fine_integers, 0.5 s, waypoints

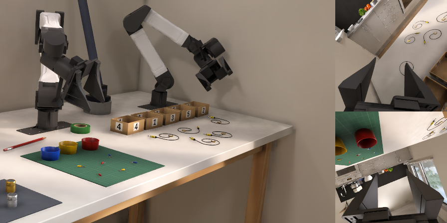R 280 -334 125, 86 25 -43, -20 96 18, 75. L 317 299 161, 82 -41 -40, -57 -48 -67, 75. Camera 1324 -1507 471, -54 81 -22, 81 57 9
27956,-33377,12511,-907,20314,3057,7500,31747,29859,16068,-19866,14830,-15998,7500

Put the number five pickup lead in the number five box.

27955,-33376,12510,-907,20314,3058,7500,36668,18428,11861,-3177,26330,-8003,7500
